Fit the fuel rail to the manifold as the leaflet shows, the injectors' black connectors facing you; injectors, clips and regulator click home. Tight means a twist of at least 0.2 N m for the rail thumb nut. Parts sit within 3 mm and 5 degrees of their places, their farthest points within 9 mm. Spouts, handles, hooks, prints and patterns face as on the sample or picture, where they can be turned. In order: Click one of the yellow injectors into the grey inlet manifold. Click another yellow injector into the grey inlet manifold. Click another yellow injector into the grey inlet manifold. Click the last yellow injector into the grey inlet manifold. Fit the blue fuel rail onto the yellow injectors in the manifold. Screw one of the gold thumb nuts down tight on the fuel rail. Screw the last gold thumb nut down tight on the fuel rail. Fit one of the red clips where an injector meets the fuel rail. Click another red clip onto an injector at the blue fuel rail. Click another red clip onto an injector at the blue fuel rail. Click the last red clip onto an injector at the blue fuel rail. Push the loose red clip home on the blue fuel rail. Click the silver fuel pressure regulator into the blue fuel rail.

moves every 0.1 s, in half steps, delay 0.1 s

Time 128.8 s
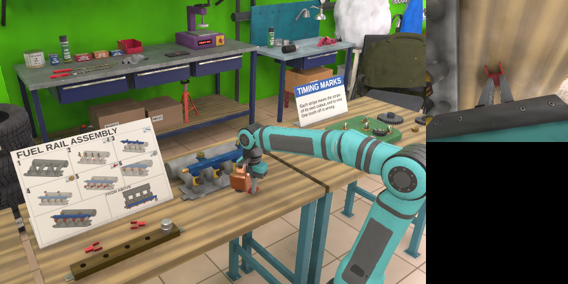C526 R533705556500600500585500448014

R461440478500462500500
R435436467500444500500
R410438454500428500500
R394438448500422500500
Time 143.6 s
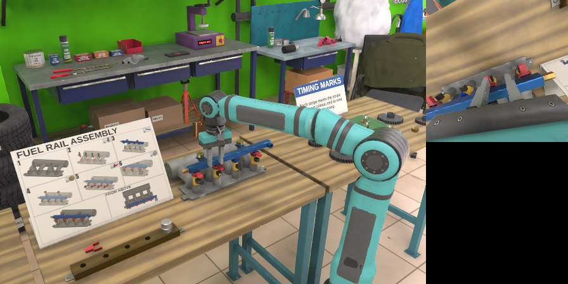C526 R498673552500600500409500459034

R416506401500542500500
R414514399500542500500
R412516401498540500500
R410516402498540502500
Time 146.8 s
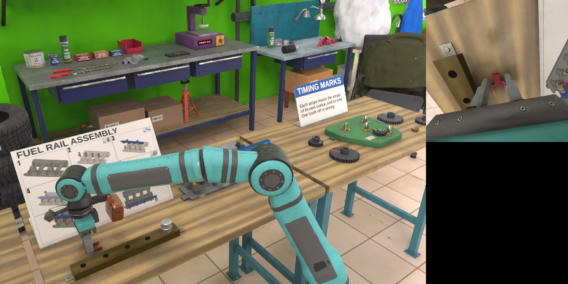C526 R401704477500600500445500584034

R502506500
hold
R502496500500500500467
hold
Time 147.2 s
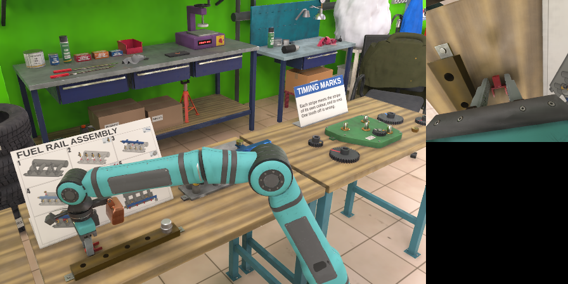C526 R401705477500600500445500584030

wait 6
R504496500
hold
hold
R504496500
hold
hold
R506472502500496502500
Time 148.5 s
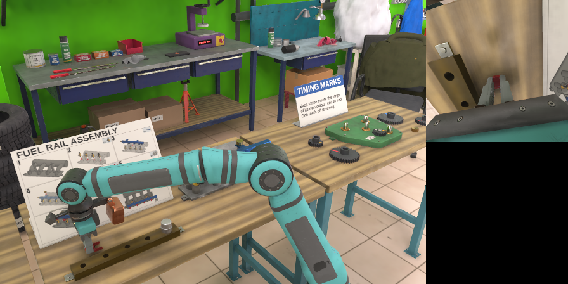C526 R401705477500600500445500584014

R514448505500490502500
R539428516500480500500
R567430529500472500500
R594442542500466500500
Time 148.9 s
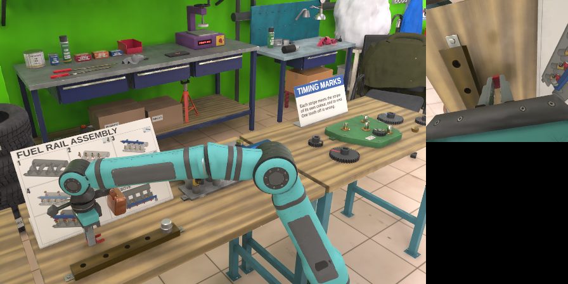C526 R405697479500600500438500579014

R612458550500464500500
R620474553500464500500
R622482555500464500500
R622486557502464500500
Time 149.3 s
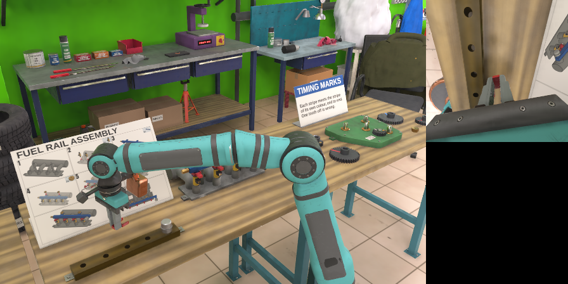C526 R424690488500600499422500563014

R622486559502464498500
R620486559502464498500
R618486561500464500500
R618486563500464500500
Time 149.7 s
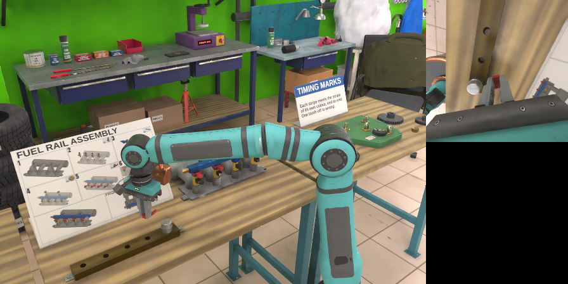C526 R446688498500600500410500543014

R618486565502466500500
R618486567502466500500
R615486569502464500500
R613484570502464498500
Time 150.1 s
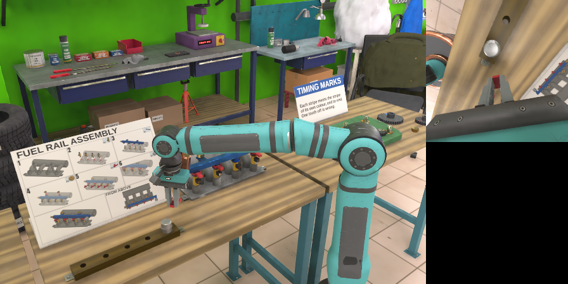C526 R467686510499600500402500522014

R611486572502464498500
R609486576502464498500
R609486578500464500500
R605486582500464500500
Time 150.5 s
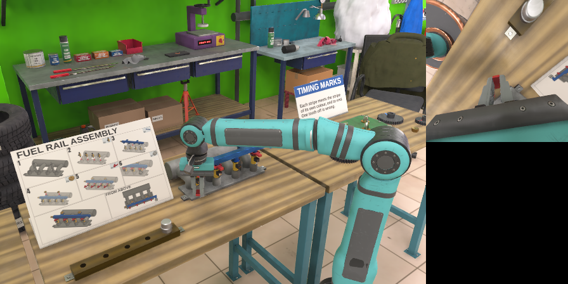C526 R487684524500600500400500499014

R605486584502464500500
R601486588502464500500
R601486588502466498500
R599488590502466498500
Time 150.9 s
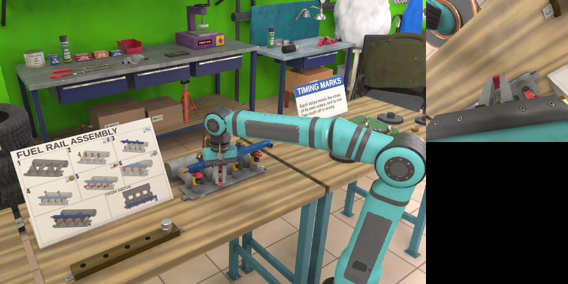C526 R506682539499600499403499476014

R597488592502464498500
R592490594502464500500
R582494593502466500500
R559502582502472500500
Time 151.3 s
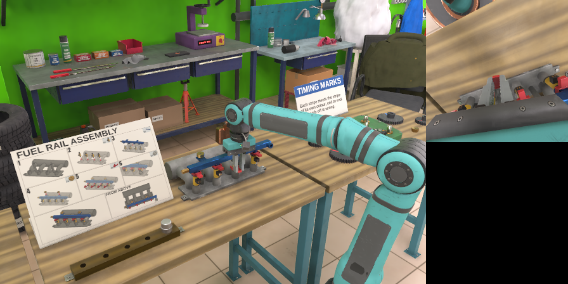C526 R523680556499600499411499455014

R531508565502478498500
R512508541
hold
R502498502500498500500
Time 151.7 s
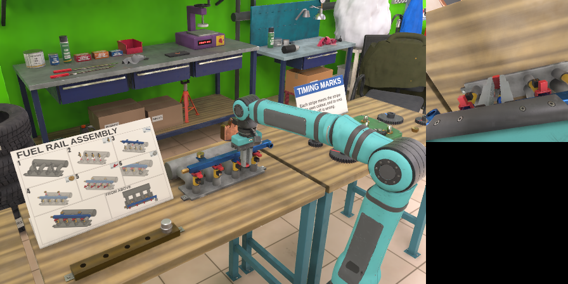C526 R529682566500600500417500444014

R500498498
hold
R498498500
R492498508
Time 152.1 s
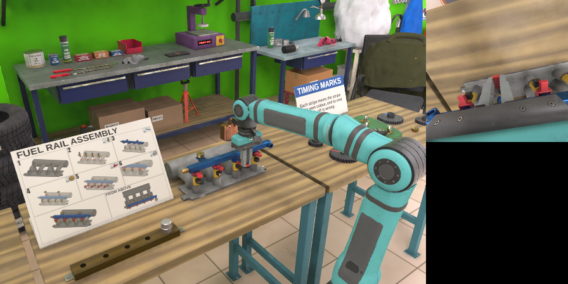C526 R529682567500600500417500444014

R485498515502500500500
R481498521
R483498523
R483496523
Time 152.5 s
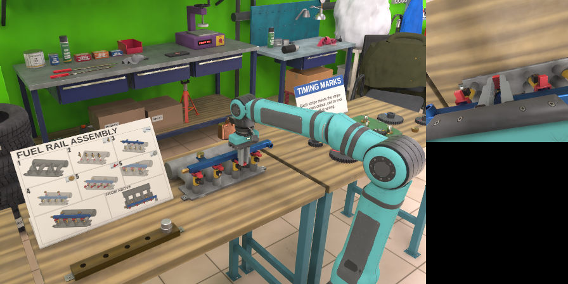C526 R526682570500600501417500444014

R483498525
R483498525
R485498523
R487496520
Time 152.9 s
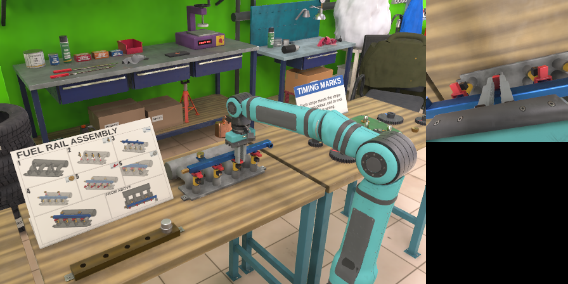C526 R524682573501600499417501444014

R487498520504500504500
hold
hold
R494498510
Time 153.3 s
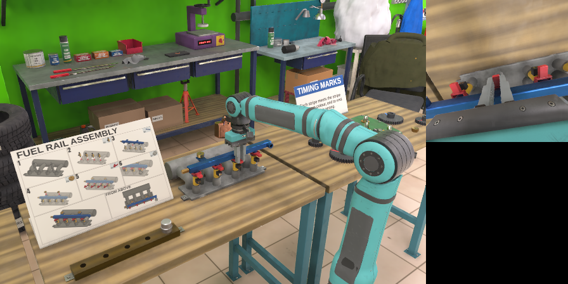C526 R524682574502600498417500444014

R498498502
R500496498
R502496496
hold
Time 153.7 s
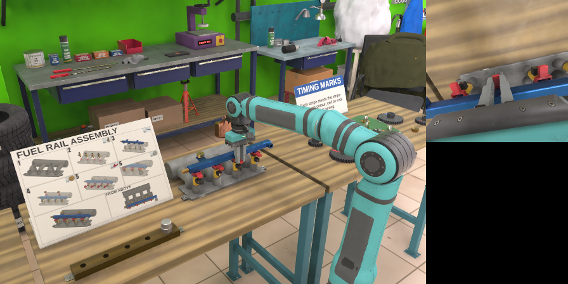C526 R524682574501600499417500444014

hold
R502496498502500502520
hold
hold
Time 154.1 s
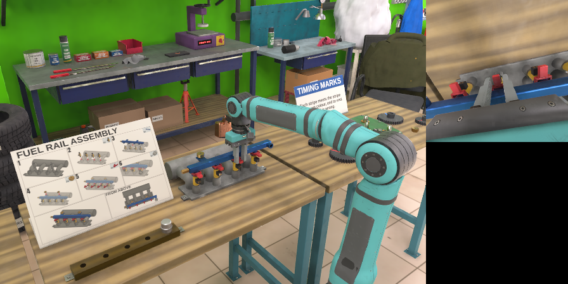C526 R524682574500600500417500444033

hold
hold
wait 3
R500500496
hold
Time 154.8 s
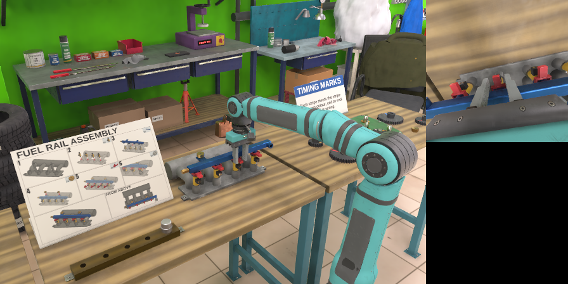C526 R524682573500600500417500444034

hold
hold
R506474502
R514452507
R535438519
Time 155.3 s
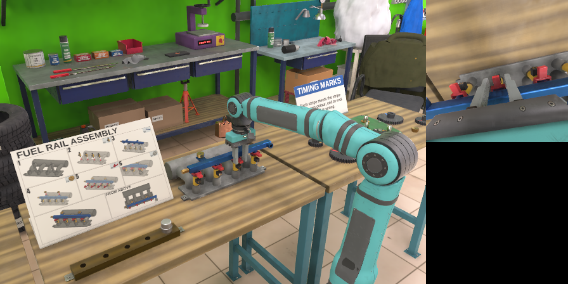C526 R524681573500600500417500444034

R559444534
R580462549
R588484555
R574506545
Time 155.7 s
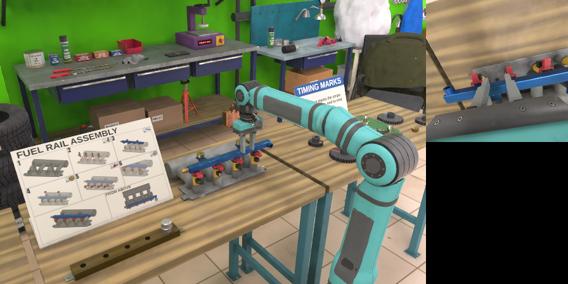C526 R533671579499600500417499444034

R551518530
R526516513
R510508504
hold
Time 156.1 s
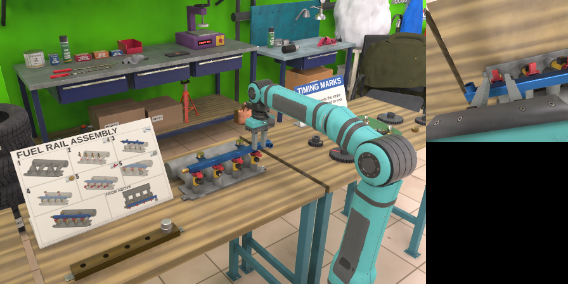C526 R543673586499600500417499444034

hold
hold
R500508498
R500518498
R502526498
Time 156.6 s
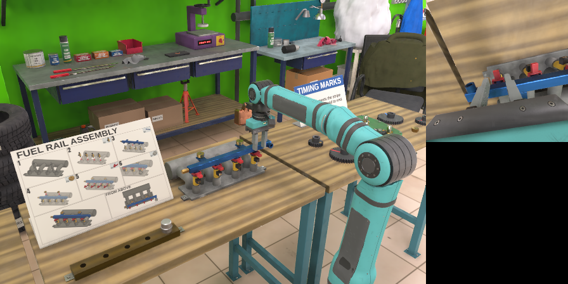C526 R543674586500600500417500444034

R502528498
R502526498
R500524498
R500516500
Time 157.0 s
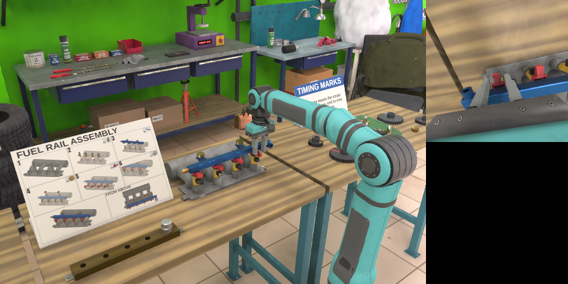C526 R544679586500600500417500444034

hold
hold
hold
R502498498500500500467
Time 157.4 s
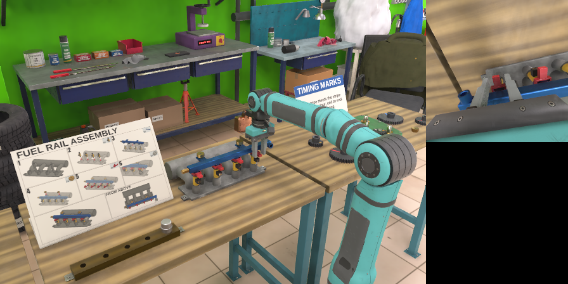C526 R543682586500600500417500444034

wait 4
R500498498
hold
hold
R496498504
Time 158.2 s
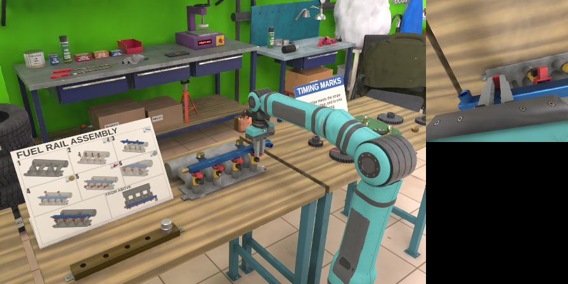C526 R544682586500600500417500444014

R492498512
R487498516
R485498519
hold
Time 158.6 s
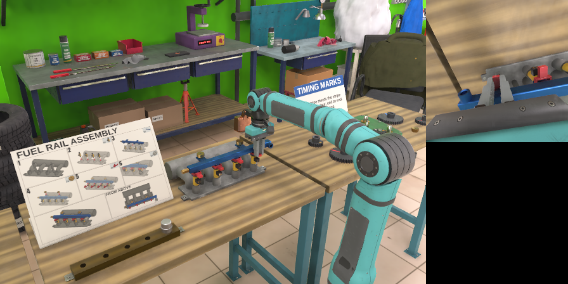C526 R543682586500600499417500444014

hold
hold
hold
R492498508
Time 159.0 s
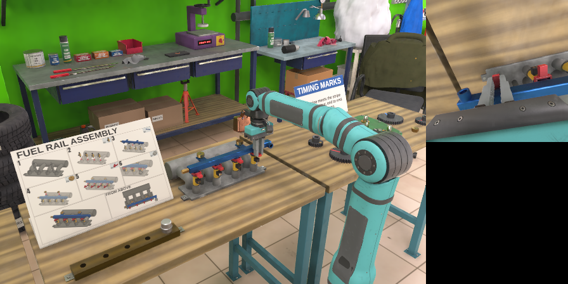C526 R543682587502600497417500444014

R498498502
R500498498
R500498496
R500498496
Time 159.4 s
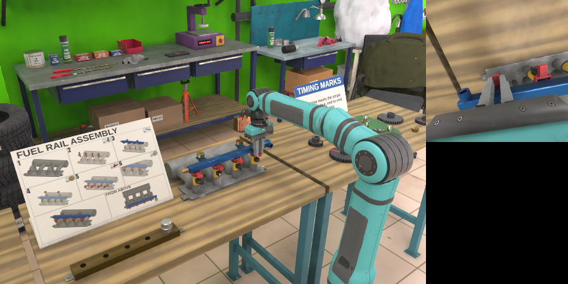C526 R543682587501600498417500444014

hold
hold
R500498496502500500520
hold
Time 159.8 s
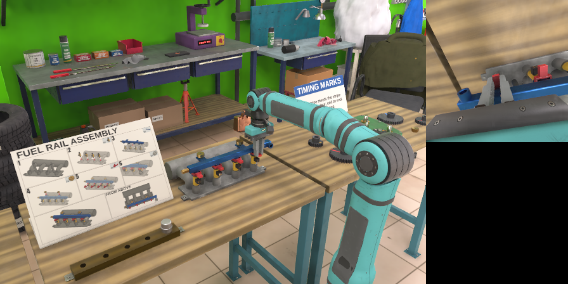C526 R543682587500600499417500444014

hold
hold
hold
hold
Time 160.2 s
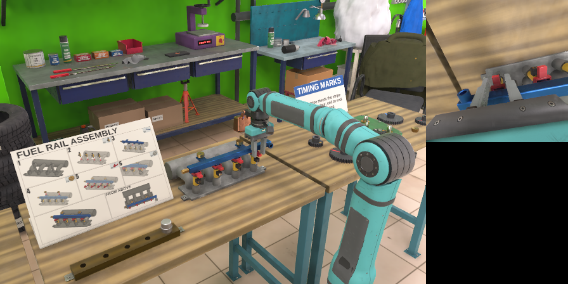C526 R543682586501600500417500444034

R491482486498506500500
R475466469494512498500
R452458442488522494500
R435464419484532491500
R424472407480538489500
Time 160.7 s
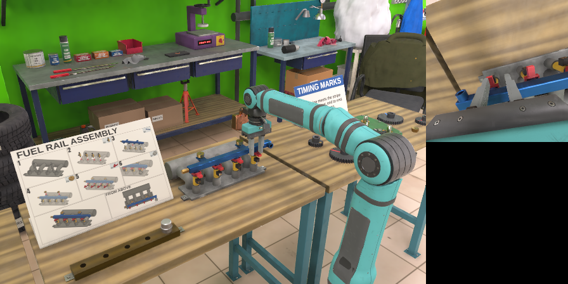C526 R539677582502600497414500450034

R420478401478540491500
R418482401476538493500
R418482401476538495523
R418482401474540497500
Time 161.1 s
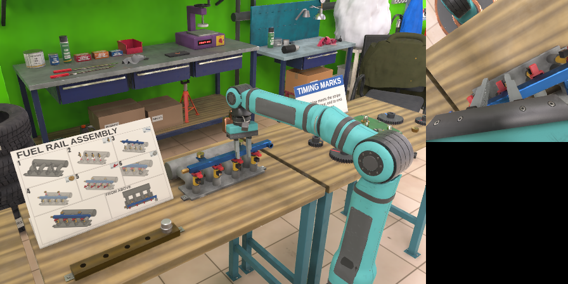C526 R524673565505598483404501472034

R416484401474540497500
R416484401474540499500
R414482401476540501500
R414482403476540503500
